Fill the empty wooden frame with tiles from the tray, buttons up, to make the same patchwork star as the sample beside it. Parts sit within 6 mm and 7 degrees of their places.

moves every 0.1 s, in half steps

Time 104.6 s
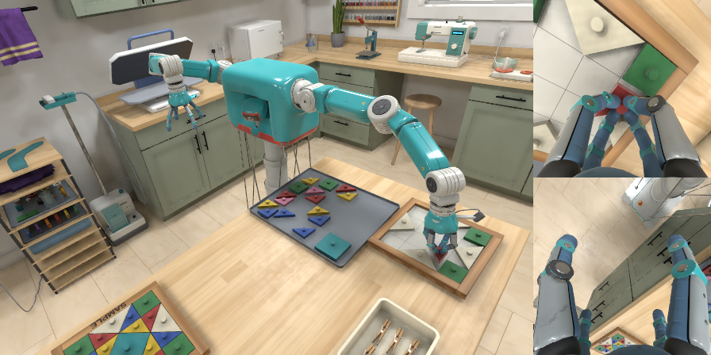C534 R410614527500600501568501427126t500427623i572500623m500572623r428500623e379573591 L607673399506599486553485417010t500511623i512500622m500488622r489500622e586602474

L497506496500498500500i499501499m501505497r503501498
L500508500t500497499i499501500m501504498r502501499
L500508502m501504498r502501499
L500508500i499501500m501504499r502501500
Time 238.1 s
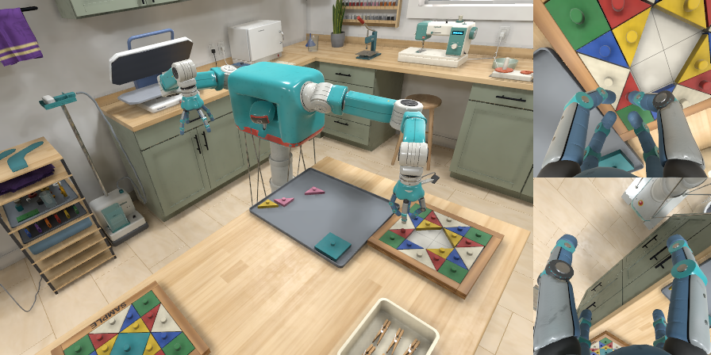C534 R420619528500600501572501431126t500427623i572500623m500572623r428500623e385594585 L592667432504600496586495449025t500520623i519500623m500481623r480500623e614617503

L397498541502524502500
L395498541502524502500
L396498543502524502500
L396496543500526502500
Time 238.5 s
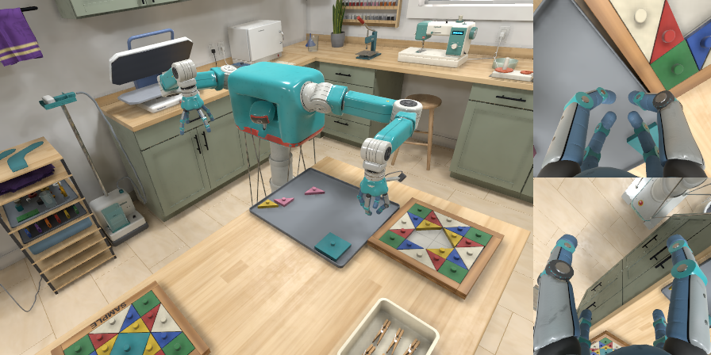C534 R420619528500600501572501431126t500427623i572500623m500572623r428500623e385594585 L569668441503600497575495434026t500520623i519500623m500480623r480500623e612616500

L395498541500526502500
L397498541502524502500
L398498543502524502500
L405498542502522502500
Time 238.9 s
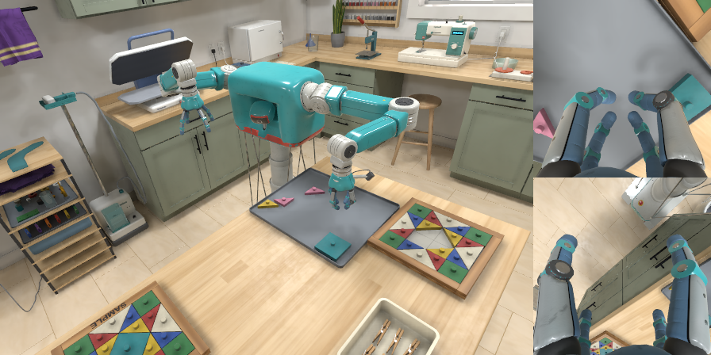C534 R420619528500600501572501431126t500427623i572500623m500572623r428500623e385594585 L546668451503600497561496421026t500520623i519500623m500480623r480500623e606610492

L415496538502520502500
L417496536503520504500e456524456
L411498539503520504500e446562454
L404500542502522502500
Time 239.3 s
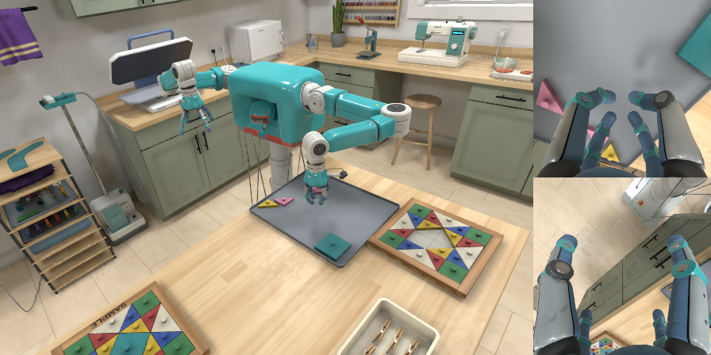C534 R421619528500600501572501431126t500427623i572500623m500572623r428500623e385594585 L527668459502600498549498413026t500520623i519500623m500480623r480500623e595614482

L400496543500524502500
L396494545500526502500
L396496547502526502500e398536456
L400500545502524502500e401516462
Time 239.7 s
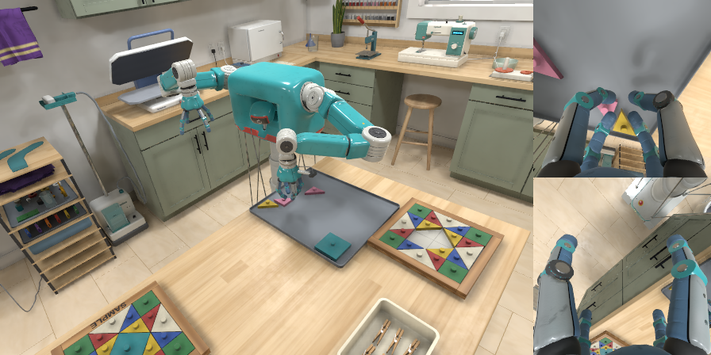C534 R420619528500600501572501431126t500427623i572500623m500572623r428500623e385594585 L505668469501600500531499405026t500520623i519500623m500480623r480500623e575626471

L407502541500524502500e406510471
L421506537500522502500e418506479
L440510530500520502500e437506488
L461510521502516502500
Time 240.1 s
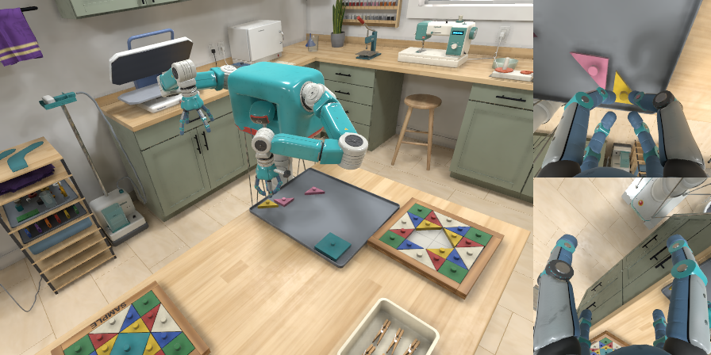C534 R420619528500600501572501431126t500427623i572500623m500572623r428500623e385594585 L487670477501600500515500401026t500520623i519500623m500480623r480500623e557628466

L483504509
L498500502500502500500
hold
hold
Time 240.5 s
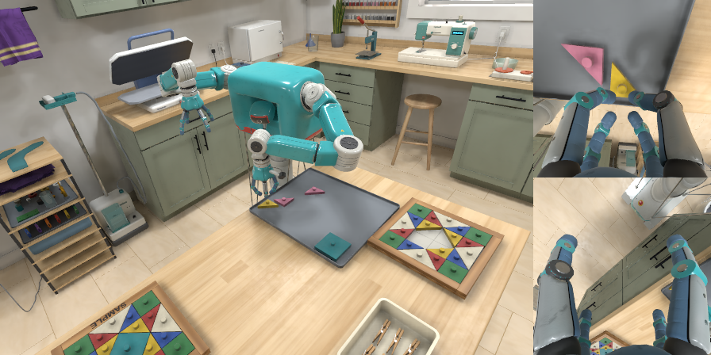C534 R420619528500600501572501431126t500427623i572500623m500572623r428500623e385594585 L485671478501600500511500401026t500520623i519500623m500480623r480500623e555629466

L506502499
L510510496498500502500
L508516497
L504522499
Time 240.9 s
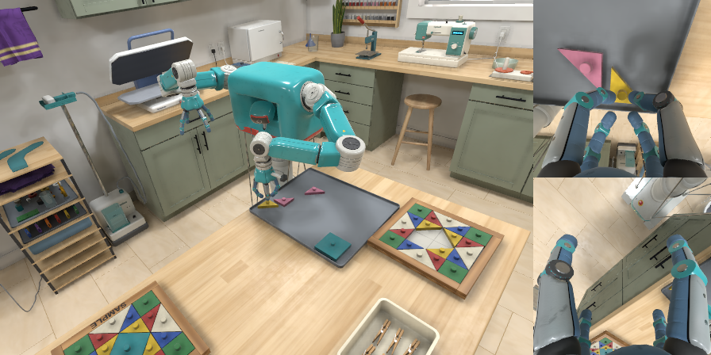C534 R420619528500600501572501431126t500427623i572500623m500572623r428500623e385594585 L486674477500600500511500401026t500520623i519500623m500480623r480500623e557630467

L502528502
L500528502t500496500i496500500m500503500r505500500
L502522502t500495500i495500500m500504500
L502514502t500495500i495500500r505500500
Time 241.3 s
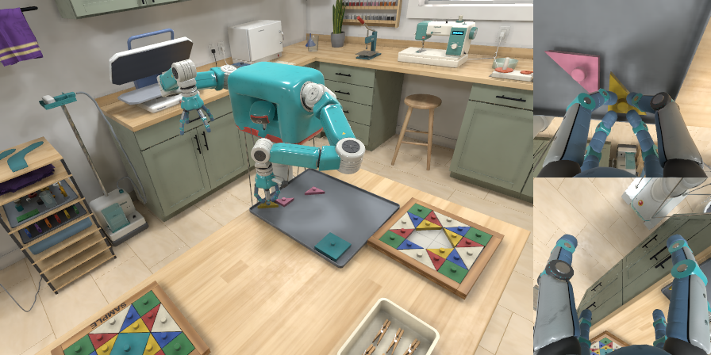C534 R420619528500600501572501431126t500427623i572500623m500572623r428500623e385594585 L486680477500600500511500401020t500516623i516500623m500483623r484500623e557633468

L500506502t500495500i494500500m500504500r506500500
L500502502t500495500i495500500m500504500
Lm500504500
Lt500499500i498500499m500501500r502500499
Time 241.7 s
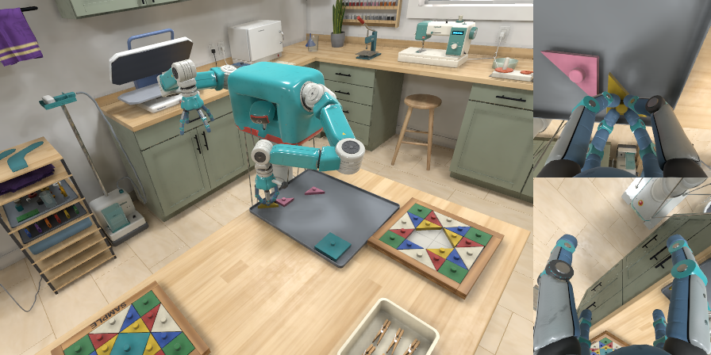C534 R420619528500600501572501431126t500427623i572500623m500572623r428500623e385594585 L486681477500600500511500401012t500512624i513500624m500486623r487500624e557633468

L500488502t500497497i493500496m500505497r507500496
L500474502t500493496i488500494m500509495r512500494
L502460500t500491495i486500492m500511494r514500492
L506452497500498500500t500492496
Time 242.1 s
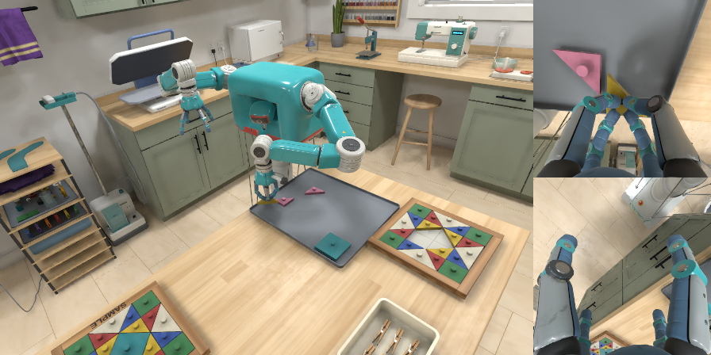C534 R420619528500600501572501431126t500427623i572500623m500572623r428500623e385594585 L486675477500600500511500401010t500511622i511500623m500487622r488500623e557631467

L523452490500488500500
L541460479500478500500
L566470467500472500500
L583480460500468500500
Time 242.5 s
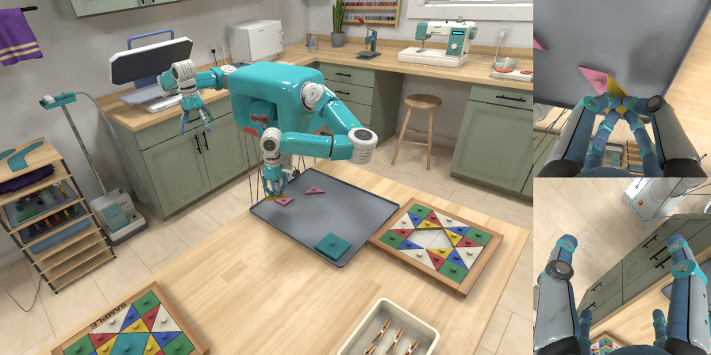C534 R420619528500600501572501431126t500427623i572500623m500572623r428500623e385594585 L497667471500600500528500404010t500511622i511500623m500487622r489500623e566624468

L592488455500466502500
L597494452500464500500
L599496451500464500500
L599496451500466500500
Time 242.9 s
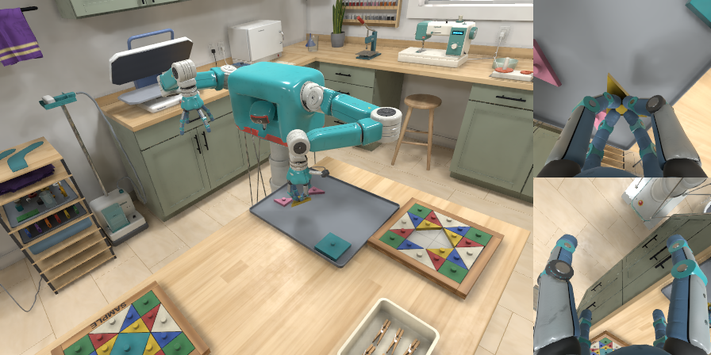C534 R420619528500600501572501431126t500427623i572500623m500572623r428500623e385594585 L518667461499600500553500415010t500511622i511500623m500487622r489500623e587611476

L599496451500466500500
L599498451500466500500
L599498451500466500500
L599496451500464500500
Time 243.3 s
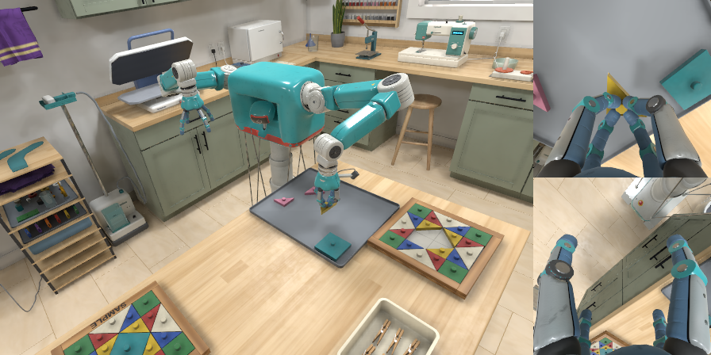C534 R420619528500600501572501431126t500427623i572500623m500572623r428500623e385594585 L539666450499600500573501432010t500511622i511500623m500487622r489500623e596589486

L601496449500464498500
L601496449500466498500
L601498451500466500500
L600498453498466500500
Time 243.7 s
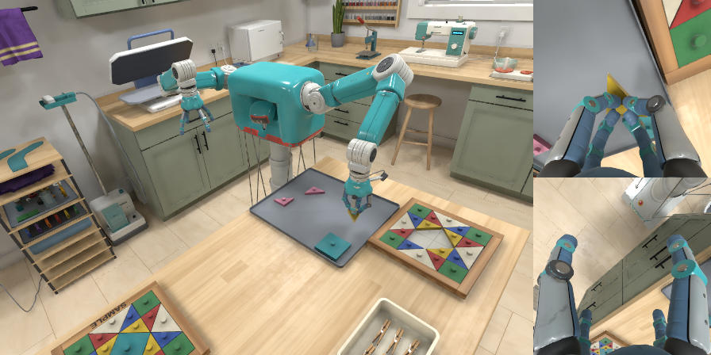C534 R420619528500600501572501431126t500427623i572500623m500572623r428500623e385594585 L561666438499600500589501454010t500511622i511500623m500487622r489500623e594576492

L600498453498464498500
L600498453500464498500
L600500453502466500500
L598502454500466500500
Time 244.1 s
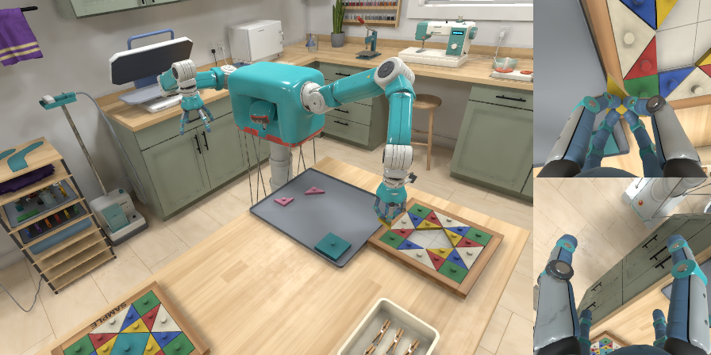C534 R420619528500600501572501431126t500427623i572500623m500572623r428500623e385594585 L583666427499600499598501479010t500511622i511500623m500487622r489500623e595578491

L592506457500466500500
L583510460500466500500
L564516469500470498500
L543520479500476498500
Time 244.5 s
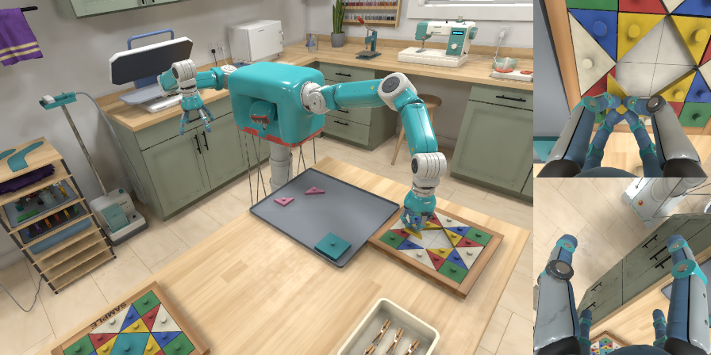C534 R421619528500600501572501431126t500427623i572500623m500572623r428500623e385594585 L599670419499600499600501503010t500511622i511500623m500487622r489500623e597589488

L520520489498486500500
L506520497
L502512502
hold
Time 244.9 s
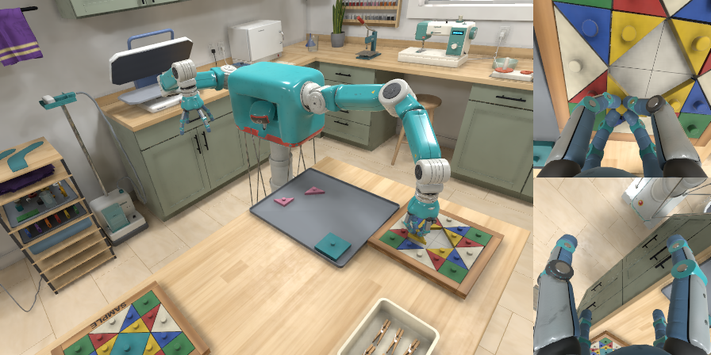C534 R420619528500600501572501431126t500427623i572500623m500572623r428500623e385594585 L600673418499600499600501508010t500511622i511500623m500487622r489500623e598594487

hold
hold
L500500500500500498500
L500504500502502498500
L498506500502502498500
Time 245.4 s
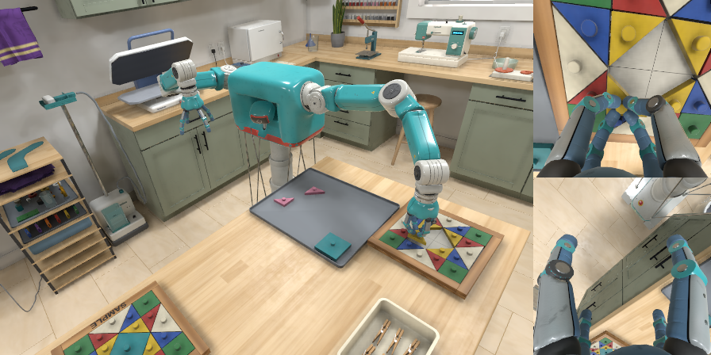C534 R420619528500600501572501431126t500427623i572500623m500572623r428500623e385594585 L600674418500600499600500507010t500511622i511500623m500487622r489500623e598595486

L500506500500502498500
L500506500
L500508502
L500508500
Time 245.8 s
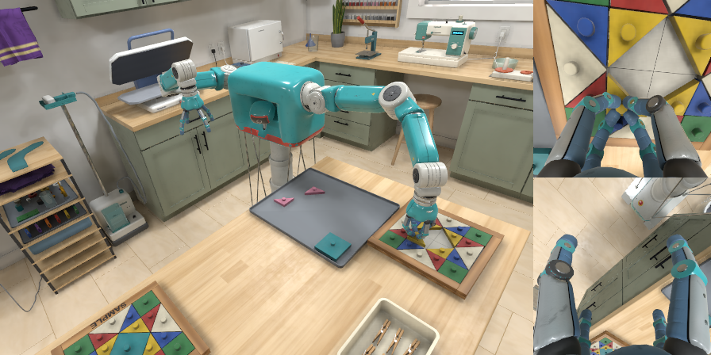C534 R420619528500600501572501431126t500427623i572500623m500572623r428500623e385594585 L600676418501600499600499506010t500511622i511500623m500487622r489500623e598596486

L500508502
L498506502
L498506502
L500506502
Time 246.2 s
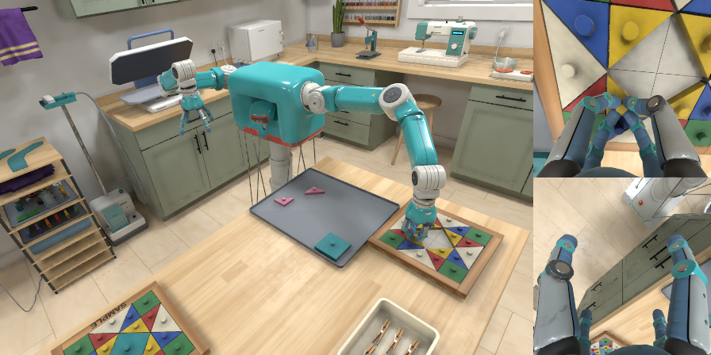C534 R420619528500600501572501431126t500427623i572500623m500572623r428500623e385594585 L600678418501600499600499506010t500511622i511500623m500487622r489500623e598597486

L500506500
L500504500
L500498502
hold
